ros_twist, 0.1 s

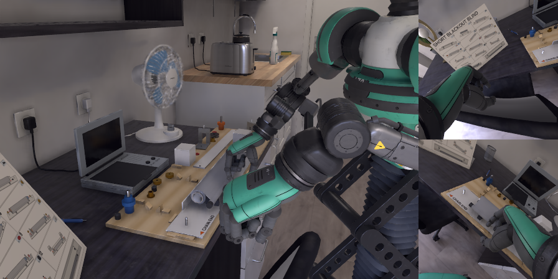R 391 -82 82, 5 19 -98, 97 -23 0, 16, tips 15 25 124, 15 68 125, 6 44 74, -10 40 66, -22 39 59. L 491 342 200, -6 -19 -98, -97 24 1, 13, tips 15 -27 125, 15 -66 125, 6 -44 75, -10 -41 66, -22 -39 60. Base. Camera 625 786 511, -16 -93 -33, -99 17 0

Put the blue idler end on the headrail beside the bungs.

right_twist: {linear: {x: 0.105, y: -0.009, z: 0.068}, angular: {x: -0.42, y: -0.12, z: 0.43}}
right_gripper: {position: 0.031}
right_thumb: {thumb_x: 0.000, thumb_y: 0.000, thumb_z: 0.000}
right_index: {index_x: 0.000, index_y: 0.000, index_z: 0.000}
right_middle: {middle_x: 0.000, middle_y: 0.000, middle_z: 0.000}
right_ring: {ring_x: 0.000, ring_y: 0.000, ring_z: 0.000}
right_little: {little_x: 0.000, little_y: 0.000, little_z: 0.000}
left_twist: {linear: {x: 0.000, y: 0.000, z: 0.000}, angular: {x: 0.00, y: 0.00, z: 0.00}}
left_gripper: {position: 0.012}
left_thumb: {thumb_x: 0.000, thumb_y: 0.000, thumb_z: 0.000}
left_index: {index_x: 0.000, index_y: 0.000, index_z: 0.000}
left_middle: {middle_x: 0.000, middle_y: 0.000, middle_z: 0.000}
left_ring: {ring_x: 0.000, ring_y: 0.000, ring_z: 0.000}
left_little: {little_x: 0.000, little_y: 0.000, little_z: 0.000}
cmd_vel: {linear: {x: -0.001, y: -0.003}, angular: {z: 0.00}}
